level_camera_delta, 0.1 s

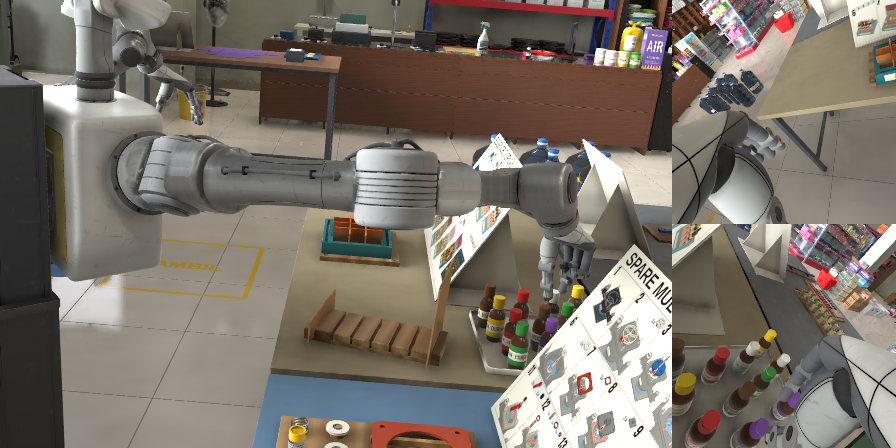R 422 506 1230, -1 100 1, 75 0 66, 17, tips 15 27 134, 16 74 135, 7 47 80, -11 43 71. L -377 408 1941, 0 100 0, -79 0 -61, 104, tips 9 10 133, 25 -112 135, 7 -113 135, -11 -113 131. Base. Camera 655, 2 32 95, 100 -7 0

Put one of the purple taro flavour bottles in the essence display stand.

R505529496499505499499t500501500i500499500m500500500r500500500 L500500500 B500500500
